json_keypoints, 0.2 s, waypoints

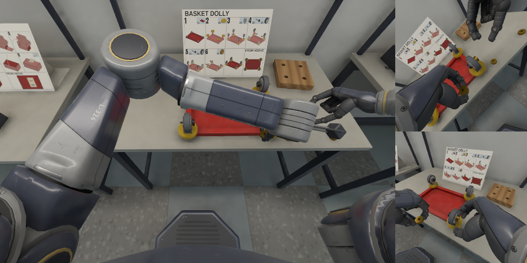R 424 -363 193, -10 57 -81, 99 17 0, 30, tips 15 24 125, 24 69 125, 6 70 125, -10 40 66, -21 39 59. L 385 -218 150, -1 0 -100, -97 25 1, 20, tips 15 -28 124, 24 -62 125, 6 -63 125, -10 -43 56, -22 -42 51. Base. Head 0 57. Camera 103 -3 598, 54 0 -84, 0 -100 0
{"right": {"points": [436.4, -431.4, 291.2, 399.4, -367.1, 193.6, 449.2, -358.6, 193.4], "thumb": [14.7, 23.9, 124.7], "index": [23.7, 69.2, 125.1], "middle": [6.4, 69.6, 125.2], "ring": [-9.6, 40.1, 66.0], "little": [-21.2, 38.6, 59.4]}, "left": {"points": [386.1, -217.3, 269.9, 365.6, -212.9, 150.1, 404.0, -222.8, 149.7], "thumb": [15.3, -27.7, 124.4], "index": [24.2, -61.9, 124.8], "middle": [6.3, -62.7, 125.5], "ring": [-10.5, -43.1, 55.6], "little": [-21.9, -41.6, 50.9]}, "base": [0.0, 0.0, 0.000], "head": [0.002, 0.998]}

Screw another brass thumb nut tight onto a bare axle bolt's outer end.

{"right": {"points": [438.5, -433.9, 311.3, 398.8, -366.4, 216.8, 449.3, -358.7, 215.0], "thumb": [14.8, 23.5, 124.7], "index": [23.7, 69.3, 125.1], "middle": [6.4, 69.9, 125.2], "ring": [-9.7, 40.1, 65.8], "little": [-21.0, 38.7, 58.9]}, "left": {"points": [394.6, -202.7, 276.0, 376.3, -205.0, 156.8, 399.9, -209.8, 155.7], "thumb": [16.0, -41.0, 120.8], "index": [23.2, -56.6, 123.0], "middle": [6.0, -55.7, 122.6], "ring": [-10.7, -43.5, 55.2], "little": [-21.3, -40.9, 51.1]}}
